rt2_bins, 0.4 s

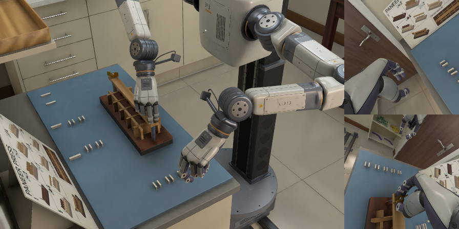R 478 140 942, -1 0 -100, 47 88 0, 14, tips 14 29 122, 23 54 125, 7 63 125, -10 40 63, -21 40 57. L 520 455 974, 0 0 -100, -100 1 0, 28, tips 15 -25 124, 24 -68 125, 6 -69 125, -10 -40 66, -21 -39 60. Base. Camera 951 1096 1758, -39 -69 -60, -86 52 -3

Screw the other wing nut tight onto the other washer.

0 129 129 128 128 128 20 255 128 130 127 127 123 126 128 124 127 128 128 124 128 128 126 128 128 128 128 128 128 180 128 128 128 128 128 128 128 128 128 128 128 128 128 128 128 128 128 128
